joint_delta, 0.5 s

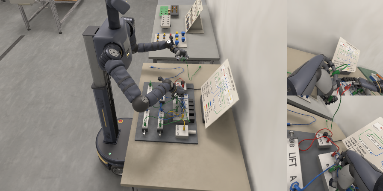R joints 55 42 -89 108 37 -42 36, 470 -57 71, 1 6 -100, 70 71 5, 13, tips 17 27 107, 17 67 108, 6 44 72, -10 41 63, -21 39 57. L joints -6 29 10 105 98 -53 10, 483 218 205, 7 -96 -27, -100 -5 -7, 2, tips 18 -34 107, 19 -57 108, 7 -45 63, -10 -43 56, -22 -42 50. Torso joints 780. Base. Camera 508 -1379 1250, -16 73 -66, 98 17 -4

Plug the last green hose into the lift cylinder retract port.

R502501501505501496501513t499492500i499508500m500500501r500499503l500501502 L500500500500500500500498t501492496i501508496m500501501r499500500l501501501 B500500500
